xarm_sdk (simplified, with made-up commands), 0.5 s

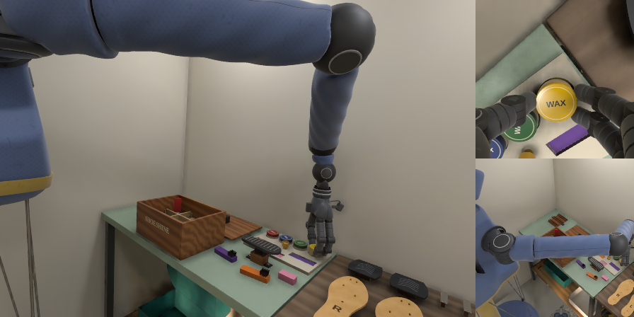R 818 -553 39, 0 -1 -100, -74 -68 1, 41, tips 0 -32 176, 15 32 178, -15 31 178. Base. Camera -38 -796 421, 81 57 -11, 58 -81 7
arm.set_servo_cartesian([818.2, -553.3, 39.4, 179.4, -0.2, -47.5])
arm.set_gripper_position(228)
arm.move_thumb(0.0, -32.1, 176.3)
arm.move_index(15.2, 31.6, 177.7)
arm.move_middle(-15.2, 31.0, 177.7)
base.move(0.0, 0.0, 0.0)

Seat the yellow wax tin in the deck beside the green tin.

arm.set_servo_cartesian([817.8, -552.8, 32.8, 179.4, -0.2, -47.5])
arm.set_gripper_position(146)
arm.move_thumb(0.0, -24.7, 174.7)
arm.move_index(15.2, 25.9, 176.5)
arm.move_middle(-15.2, 25.5, 176.4)
